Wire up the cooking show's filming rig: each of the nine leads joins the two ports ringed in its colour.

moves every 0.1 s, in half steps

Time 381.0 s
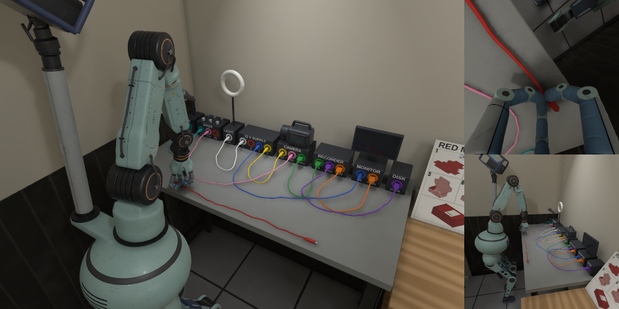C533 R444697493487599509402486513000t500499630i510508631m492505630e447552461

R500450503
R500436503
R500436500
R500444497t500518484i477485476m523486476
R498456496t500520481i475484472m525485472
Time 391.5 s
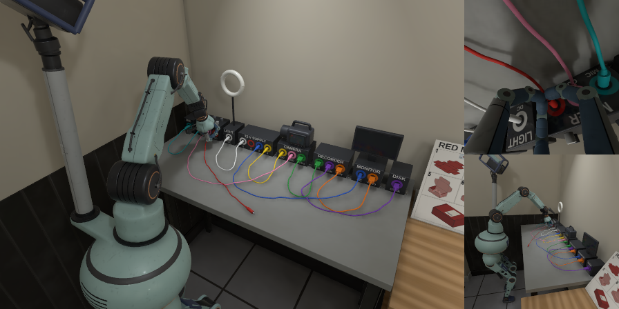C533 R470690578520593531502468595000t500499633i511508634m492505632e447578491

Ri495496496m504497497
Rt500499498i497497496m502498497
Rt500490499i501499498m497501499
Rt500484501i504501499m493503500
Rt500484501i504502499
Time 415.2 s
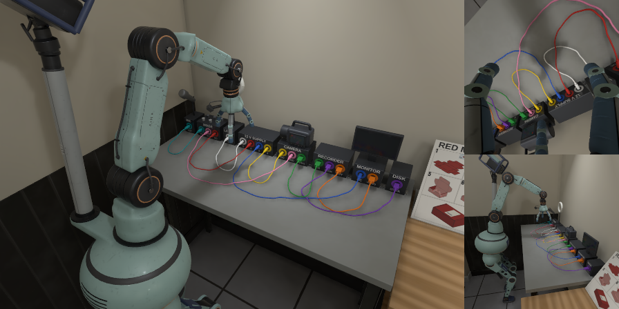C533 R500644515502600503511497599142t500418646i571541647m429541647e452548449

R493482485495500504500
R497490493496500502500
R501494496
R500498497
hold
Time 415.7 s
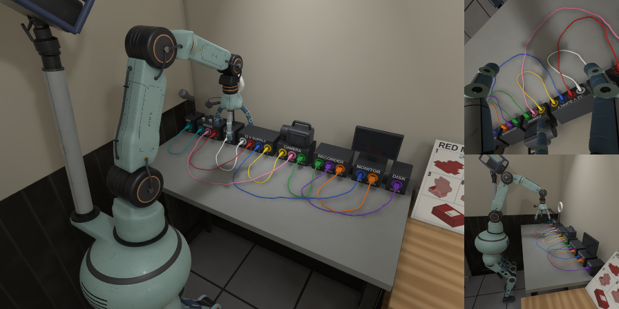C533 R499641512500600500511500599142t500418646i571541647m429541647e451547447

hold
hold
hold
hold
hold
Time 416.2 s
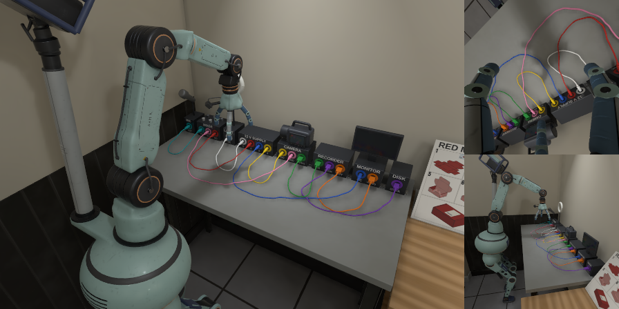C533 R499641512500600500511500599142t500418646i571541647m429541647e451547447

hold
hold
hold
hold
hold
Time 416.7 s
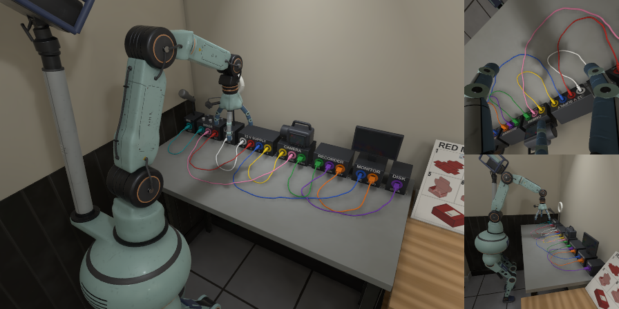C533 R499641512500600500511500599142t500418646i571541647m429541647e451547447

done
